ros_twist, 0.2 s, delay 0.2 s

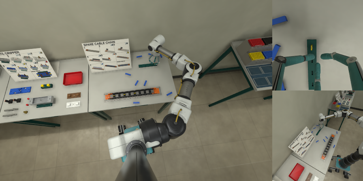R 652 -394 70, -1 0 -100, -77 63 1, 18, tips 0 -16 199, 14 8 199, -13 7 199. Base. Camera 35 -26 1095, 34 -10 -93, -28 -96 0

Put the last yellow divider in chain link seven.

twist: {linear: {x: 0.005, y: -0.005, z: -0.009}, angular: {x: 0.00, y: 0.00, z: 0.00}}
gripper: {position: 0.018}
thumb: {thumb_x: 0.000, thumb_y: 0.000, thumb_z: 0.000}
index: {index_x: 0.000, index_y: 0.000, index_z: 0.000}
middle: {middle_x: 0.000, middle_y: 0.000, middle_z: 0.000}
cmd_vel: {linear: {x: 0.000, y: 0.000}, angular: {z: 0.00}}
